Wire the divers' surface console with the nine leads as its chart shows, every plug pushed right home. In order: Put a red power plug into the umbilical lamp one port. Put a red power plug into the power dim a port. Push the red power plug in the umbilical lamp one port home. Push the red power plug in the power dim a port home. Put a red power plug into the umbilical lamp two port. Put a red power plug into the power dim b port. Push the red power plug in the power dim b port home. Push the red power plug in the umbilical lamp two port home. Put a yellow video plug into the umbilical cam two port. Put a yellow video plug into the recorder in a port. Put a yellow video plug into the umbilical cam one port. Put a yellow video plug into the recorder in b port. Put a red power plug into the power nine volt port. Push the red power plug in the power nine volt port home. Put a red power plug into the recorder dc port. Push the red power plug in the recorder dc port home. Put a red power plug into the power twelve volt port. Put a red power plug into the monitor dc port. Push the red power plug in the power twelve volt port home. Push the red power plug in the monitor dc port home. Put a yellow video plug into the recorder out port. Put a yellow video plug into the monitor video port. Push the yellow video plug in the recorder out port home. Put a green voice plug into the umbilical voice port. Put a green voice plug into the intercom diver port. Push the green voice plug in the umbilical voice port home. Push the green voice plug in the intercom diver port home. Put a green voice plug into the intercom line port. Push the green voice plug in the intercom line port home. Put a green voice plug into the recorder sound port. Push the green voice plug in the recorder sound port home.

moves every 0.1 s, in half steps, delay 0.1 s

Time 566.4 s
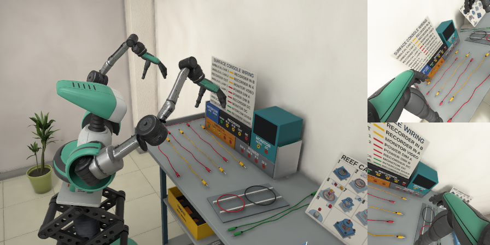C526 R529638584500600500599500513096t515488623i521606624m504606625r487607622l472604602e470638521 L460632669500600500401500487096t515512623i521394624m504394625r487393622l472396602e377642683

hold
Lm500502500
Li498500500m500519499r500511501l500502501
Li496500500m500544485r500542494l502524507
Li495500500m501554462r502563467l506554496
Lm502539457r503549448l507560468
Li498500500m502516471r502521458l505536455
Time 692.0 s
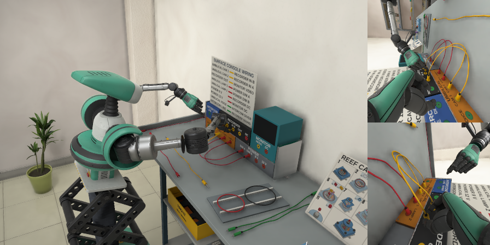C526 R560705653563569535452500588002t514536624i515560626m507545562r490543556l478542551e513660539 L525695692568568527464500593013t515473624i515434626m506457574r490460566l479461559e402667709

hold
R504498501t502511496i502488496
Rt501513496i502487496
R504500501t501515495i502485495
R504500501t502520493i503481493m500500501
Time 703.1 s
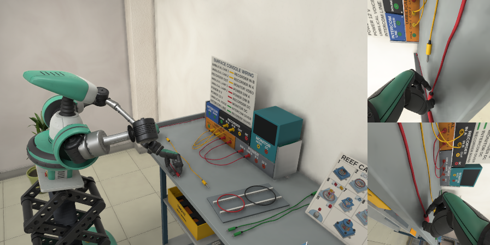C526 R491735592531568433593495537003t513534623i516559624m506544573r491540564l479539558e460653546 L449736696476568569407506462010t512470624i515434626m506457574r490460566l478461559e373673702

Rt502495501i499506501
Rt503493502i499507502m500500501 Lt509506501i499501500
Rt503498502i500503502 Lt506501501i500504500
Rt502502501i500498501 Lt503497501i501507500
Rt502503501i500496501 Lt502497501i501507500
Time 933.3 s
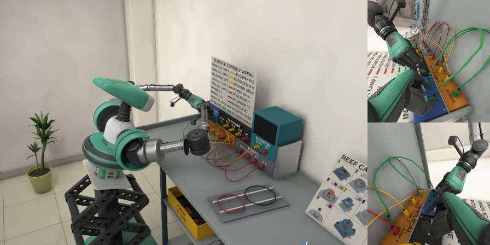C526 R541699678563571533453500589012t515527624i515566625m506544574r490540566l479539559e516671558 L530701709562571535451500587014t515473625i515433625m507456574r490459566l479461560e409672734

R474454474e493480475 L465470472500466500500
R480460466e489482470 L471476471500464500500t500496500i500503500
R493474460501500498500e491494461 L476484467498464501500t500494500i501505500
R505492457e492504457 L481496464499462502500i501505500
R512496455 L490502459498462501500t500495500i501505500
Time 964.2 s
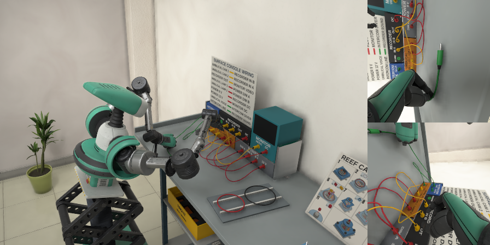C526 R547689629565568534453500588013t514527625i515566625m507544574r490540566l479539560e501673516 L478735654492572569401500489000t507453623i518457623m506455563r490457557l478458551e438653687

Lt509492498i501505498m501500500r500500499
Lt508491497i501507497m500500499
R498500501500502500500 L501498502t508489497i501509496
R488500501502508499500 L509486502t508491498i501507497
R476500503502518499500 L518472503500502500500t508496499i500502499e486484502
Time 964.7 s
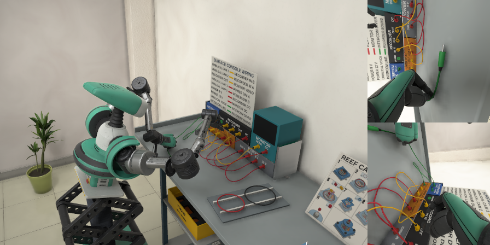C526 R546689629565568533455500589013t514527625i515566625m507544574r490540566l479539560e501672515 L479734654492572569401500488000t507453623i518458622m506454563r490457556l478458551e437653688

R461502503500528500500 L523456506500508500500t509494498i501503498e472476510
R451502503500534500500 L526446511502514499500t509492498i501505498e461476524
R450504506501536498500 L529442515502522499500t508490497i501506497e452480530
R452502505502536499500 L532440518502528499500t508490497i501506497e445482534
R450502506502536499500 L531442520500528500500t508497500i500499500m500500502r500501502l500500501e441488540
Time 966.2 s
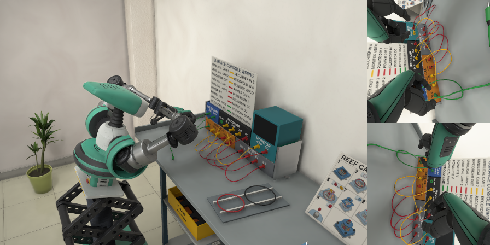C526 R509692630566567467547496588013t514527625i515566625m507544574r490540566l479539560e499648546 L497704680536570562414500551013t515473624i515433626m506456573r490459566l479461559e393662716

R452502505499536498500 L502488545500524500500m500501501
R454504505500536500500e473474574 L507488546500524500500
R455504504500536500500e463468567 L511490547502522499500m500500501
R455504502502536499500e455466563 L514488548502522499500
R455504502502536499500e459476560 L514488548500524500500
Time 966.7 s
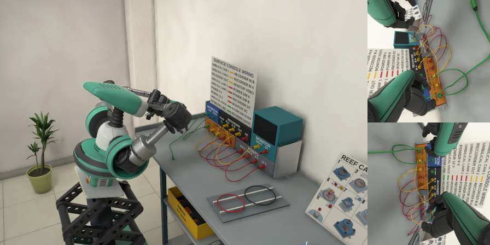C526 R497693630552567448574495568013t514527625i515566625m507544574r490540566l479539560e491640565 L500701692549570553426500568013t515473624i515433626m506456574r490459566l479461560e383669719

R455502504502536499500e456480558 L516488548500524500500
R455508504500536500500e453482555 L516490549502524499500
R459522503502534499500e461492555 L518488549502524499500
R461540503502532499500 L518488549502524499500
R473558501500522500500 L519486546501524498500
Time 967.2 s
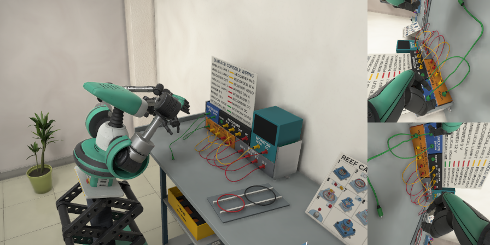C526 R485698630534568435591494541013t514527625i515566625m507544574r490540566l479539560e481637580 L505698705559569542443500582013t515473624i515433626m506456574r490459566l479461560e382673719

R487568499500512500500e511534538 L520490548502524499500
R496568499e521540529 L520488548502524499500
R500566500e524542526 L521488546502524499500
R500558500e519538524 L517488539499520498500
R498548499e516532518 L512490528499516498500
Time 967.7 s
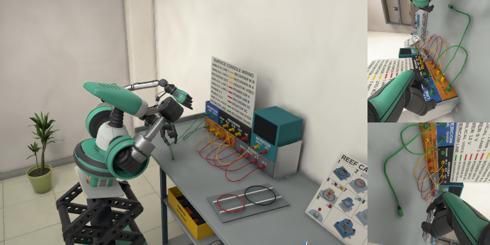C526 R483716630530568433593494536013t514527625i515566625m507544574r490540566l479539560e485647588 L510695717567568529461500592013t515473624i515433626m506456574r490459566l479461560e389674720

R498528499 L504496515
R500510500
hold
L499500498
R500500500500502500500t501503500i500498500
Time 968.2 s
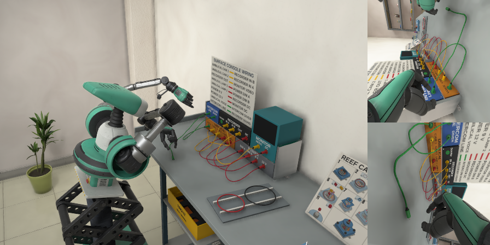C526 R483720630530568433593494536013t514527625i515566625m507544574r490540566l479539560e486650590 L511695719568568526464500593013t515473624i515433626m506456574r490459566l479461560e390674720

R502512501500508500500t501506499i500496499m500500499
R505528503500516500500t501502500i500498500m499500500
R507542504500522500500e497526526
R507550504500524500500t500499500e496532530
R505550505500520500500
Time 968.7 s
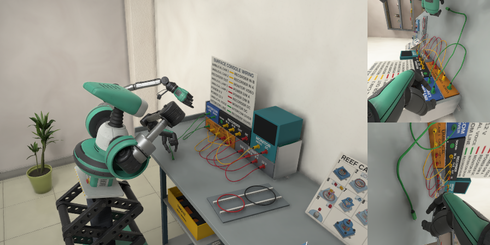C526 R484728631520568429597494522009t515530625i516564625m506544574r490540566l479539560e486655595 L511695719568568526464500593013t515473624i515433626m506456574r490459566l479461560e390674720

R502546501500514500500
R500536500502508499500m501500500
R500524500e510524506
R500512500e505512503
Re502506501
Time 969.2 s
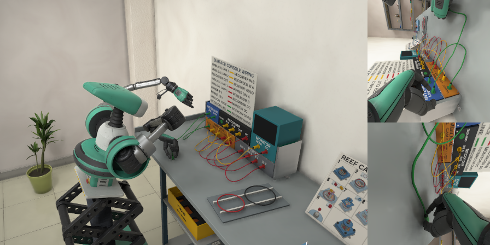C526 R484735632515568428599493514008t512531624i515564625m507544574r490540566l479539560e487661598 L511695719568568526464500593013t515473624i515433626m506456574r490459566l479461560e390674720

Rt504499501
Rt505499501
Rt506499501
R502500493
R504496491t507498501
R504500493t507498501
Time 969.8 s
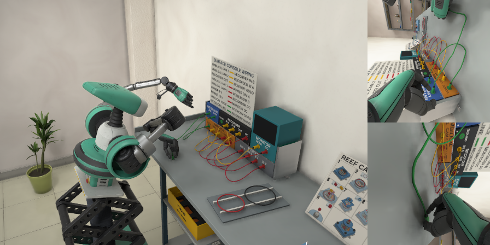C526 R484735631515568428599494514008t513531624i515564625m507544574r490540566l479539560e488661597 L511695719568568526464500593013t515473624i515433626m506456574r490459566l479461560e390674720

R503508495t507498501
hold
Rt503505500i500495500
Rt503506500
Rt503506500i501494500
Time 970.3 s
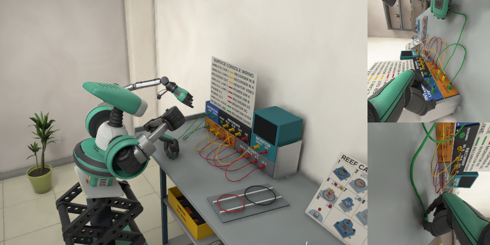C526 R484735631515568428599494514007t512531625i515562626m507544574r490540566l479539560e488661597 L511695719568568526464500593013t515473624i515433626m506456574r490459566l479461560e390674720

Rt503506500i501493500
Rt503506500i501493500
Rt503503499i501496498
Rt503506498i501492497m500500499r500500499l500500499
Rt503511496i502487495m500500497r500500497l500500498
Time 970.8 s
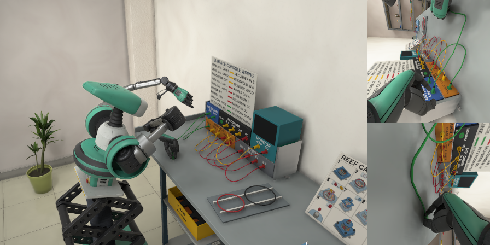C526 R484735631515568428599493514001t512536625i515560626m507544574r490540566l479539560e488661597 L511695719568568526464500593013t515473624i515433626m506456574r490459566l479461560e390674720

Rt503512496i502485495l501500497
Rm500500497r500500497
Rm500500497r500500497l501501497
Rm500500497r500500497
hold
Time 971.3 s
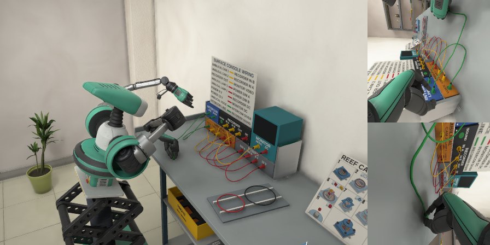C526 R485735631515568428599493514000t513538624i515559626m507544570r491540561l480539555e488661597 L511695719568568526464500593013t515473624i515433626m506456574r490459566l479461560e390674720

Rm500500497r500500497l500500498
hold
R498500499i503484495m500500497r499501498l500500498
R498488501t503511496i503484494m500500497r499501498l500501498e495488497
R497468505499498502500e488474495
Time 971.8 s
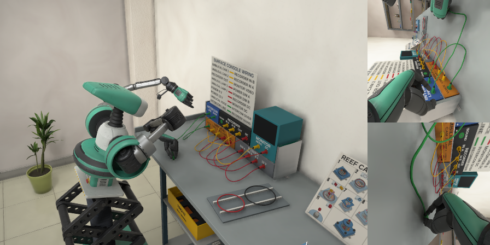C526 R484734631515568428599493514000t513537624i516558626m507544565r490541557l479540552e487660597 L511695719568568526464500593013t515473624i515433626m506456574r490459566l479461560e390674720

R497446511499494502500t502511497i502488496m500501498r500501499l500501499e482458488
R494434510501484502500t501508498i501493498r500502499e484454482
R495434504500474500500i500495498m499500500r500502500l500501500e494460473
R496436501500466500500t501507498i500494498m500499502r500501501l500500501e508468462
R503442503499462502500i501493498r500500502e514478461
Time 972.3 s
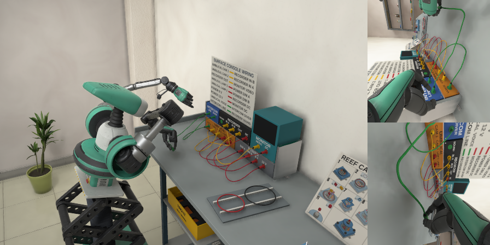C526 R484719633527568432595494532000t513536624i516558626m506545564r490543557l478541552e485650591 L511695719568568526464500593013t515473624i515433626m506456574r490459566l479461560e390674720

R511448509499462502500l501499501e512478461
R519456517498462501500e512480461
R527460523500462500500e510482462
R535468528501464502500t501508498l500500501e512486461
R540472530501464502500t501509497i501491497l500501500
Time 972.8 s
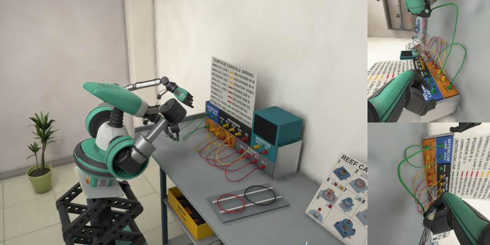C526 R490707638548568445578496562000t513536624i516558626m507544565r490542558l479540553e489645581 L511695719568568526464500593013t515473624i515433626m506456574r490459566l479461560e390674720

R540472532500462500500t501510497i501489496m500501499r500500499l500501499
R540474532498462501500t502511497i502488496r500501498
R540474532498462501500t502513496i502487496m500501498
R542476532500462500500t502514495i502486495l500500499
R542480532501462502500
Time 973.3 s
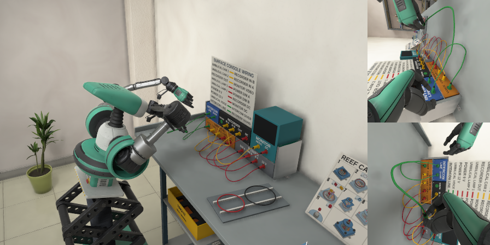C526 R502700648564568463552497585000t513536624i516557626m507545563r490543557l478541552e494645570 L511695719568568526464500593013t515473624i515433626m506456574r490459566l479461560e390674720

R544484531501462502500e521510457
R545488533500462500500e520512461
R545490533500462500500e523518462
R547494533501462502500e523524464
R549498532501462502500e523526464 L500500500
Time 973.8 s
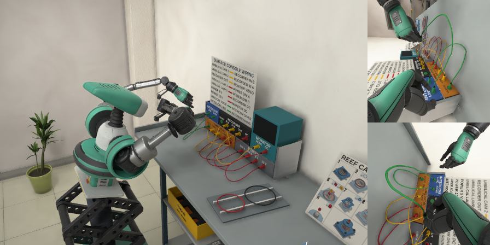C526 R514697658572568487520498598000t513536624i516557626m507545563r490543556l478541551e499649560 L511695719568568526464500593013t515473624i515433626m506456574r490459566l479461560e390674720

R549504534498462501500
R550504536500462500500
R547508534500462500500
R549508534501462502500
R550508536499460502500
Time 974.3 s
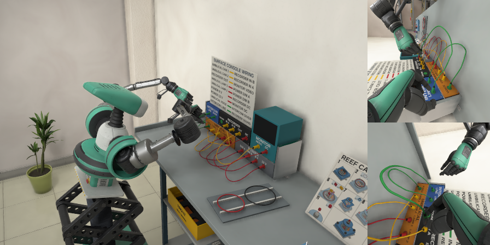C526 R527698668572568511486499599000t513536624i516557626m507545563r490543556l478541551e505657555 L511695719568568526464500593013t515473624i515433626m506456574r490459566l479461560e390674720

R549512534498460501500e513528503
R548518530498462501500
R546524524500464500500
R545528520500468500500
R543524519500476500500
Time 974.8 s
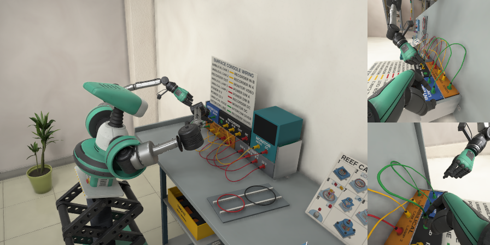C526 R539703676565569533455500589000t513536624i516557626m507545563r490543556l478541551e509667557 L511695719568568526464500593013t515473624i515433626m506456574r490459566l479461560e390674720

R536516519
R525506514
Rt502512497i502489496
Rt501508498i501493497
Rt501507498i501494498m500499501l501500501
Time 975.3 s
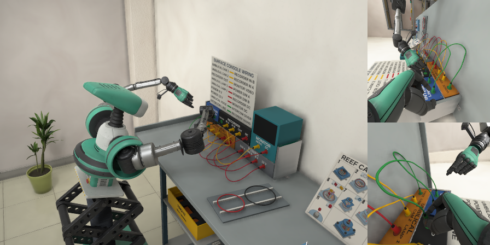C526 R545705679563569536450500587000t513536625i516557626m507545563r490543556l478541551e510672561 L511695719568568526464500593013t515473624i515433626m506456574r490459566l479461560e390674720

Rm500499502r500499501
hold
R502500501r500499501l500500501
R507498504500506500500
R508496508499510502500
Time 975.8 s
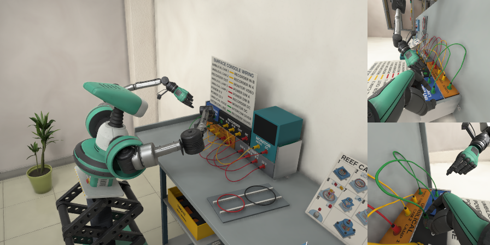C526 R546705680563569535451500587000t513536624i516558626m507544565r490542558l478541552e510672561 L511695719568568526464500593013t515473624i515433626m506456574r490459566l479461560e390674720

R508496508499510502500e492482517
R506498507499508502500e494486514
hold
hold
hold
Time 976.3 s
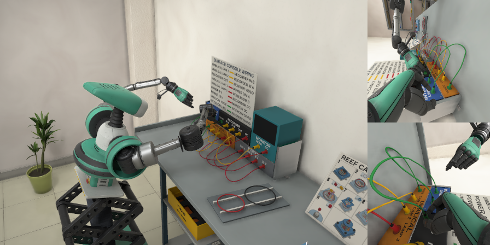C526 R547705681564570531456500590000t513536624i516558626m507544565r490542558l478541553e508670564 L511695719568568526464500593013t515473624i515433626m506456574r490459566l479461560e390674720

R500500500499500502500
R498500501495500505500
hold
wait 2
R501498498
R504496499502500501500
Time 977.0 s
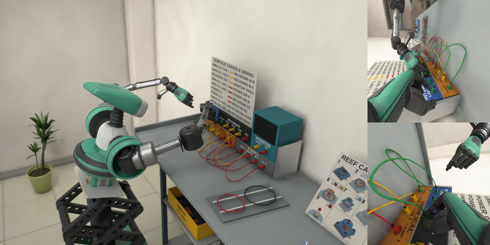C526 R547705681562572530456501590000t513536624i516558626m507544565r490542558l478541553e508670565 L511695719568568526464500593013t515473624i515433626m506456574r490459566l479461560e390674720

R507498502
R509498504
R505498505
hold
hold
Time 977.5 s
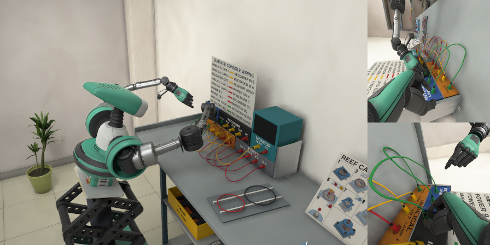C526 R548704682562573530456499590000t513536624i516558626m507544565r490542558l478541553e508671566 L511695719568568526464500593013t515473624i515433626m506456574r490459566l479461560e390674720

R502500499
hold
hold
R502500499499500498500t501508498i501491497m499500501r500500501
R506500500t501509497i502490497m499500500r499501500
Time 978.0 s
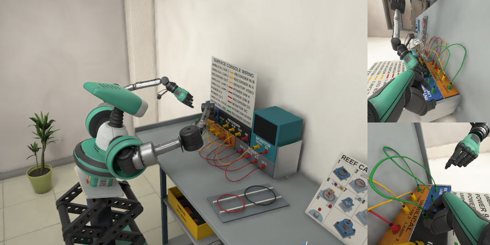C526 R549704682562572530456500590000t513536624i516558626m507544565r490542558l478541553e508671566 L511695719568568526464500593013t515473624i515433626m506456574r490459566l479461560e390674720

R507500502501500498500t501511497i502488496m500500499r499501499l500500499
R509500502t501513496i502487496m500501498r500501498
R509502502t502515495i502485495
R511502503t502517494i503484494
Rt502519493i503482493m500500499
